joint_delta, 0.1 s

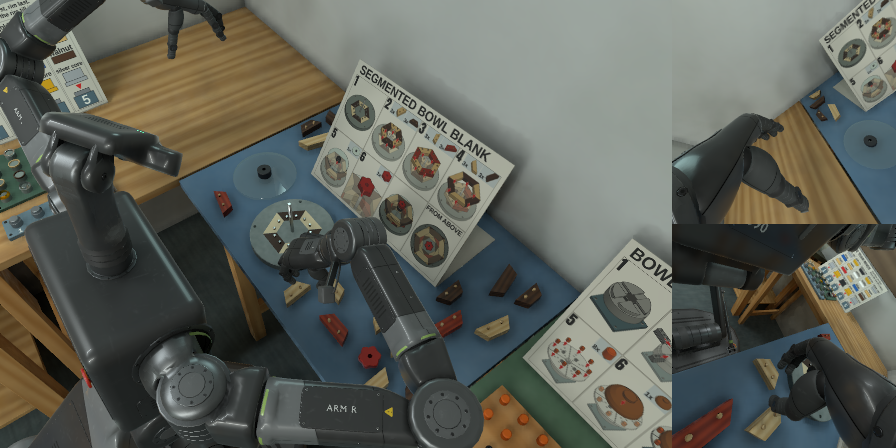R joints 97 45 -84 123 117 -66 -51, 325 -61 58, 8 5 -100, -54 84 0, 40, tips 15 19 125, 24 74 125, 6 74 125, -10 40 66, -21 39 60. L joints 17 107 28 102 105 -86 20, 395 433 301, 0 0 -100, -100 0 0, 96, tips 15 12 123, 21 -106 124, 4 -106 125, -13 -107 122, -28 -104 102. Torso joints 204. Base. Camera 59 -530 931, 36 50 -79, 80 -59 -1

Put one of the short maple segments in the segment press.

R487489505467527462396500t500500499i500500500m500500500l501500499 L498498498503497502501500 T502 B500500500
